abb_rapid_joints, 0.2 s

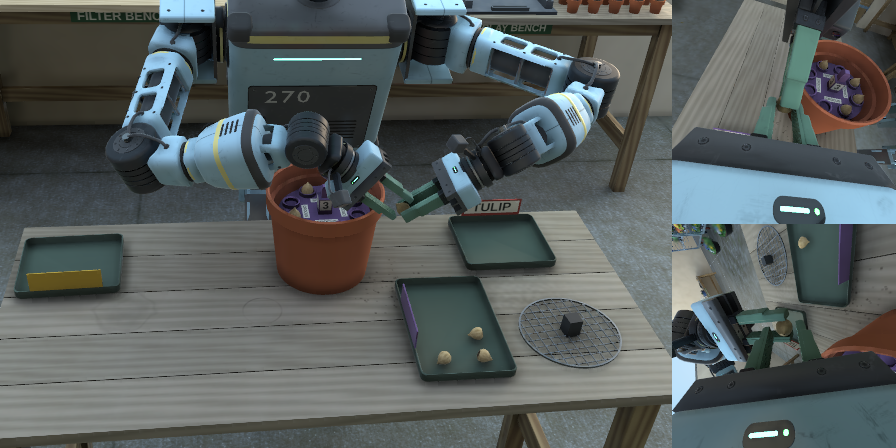R joints 98 18 -68 100 -93 58 -106, 478 112 988, 0 78 -62, 0 -62 -78, 33. L joints 109 59 -85 110 -51 49 123, 480 130 978, 1 -83 -55, -100 0 -1, 23. Torso joints 396. Base. Camera 1642 -188 1780, -81 13 -58, 13 99 5
T_ROB_R: MoveAbsJ [98.1,17.9,-67.6,99.9,-93.5,58.5,-106.0], vmax, fine, tool0;
T_ROB_R: g_MoveTo 33.0;
T_ROB_L: MoveAbsJ [109.0,59.0,-85.2,109.8,-51.1,48.9,123.3], vmax, fine, tool0;
T_ROB_L: g_MoveTo 22.9;
Set_torso [396.1];
Set_base [0.0,0.0,0.0];

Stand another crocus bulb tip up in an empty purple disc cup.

T_ROB_R: MoveAbsJ [98.0,17.7,-67.6,99.6,-93.5,58.4,-106.0], vmax, fine, tool0;
T_ROB_L: g_MoveTo 20.0;
Set_base [-0.2,-0.1,0.0];
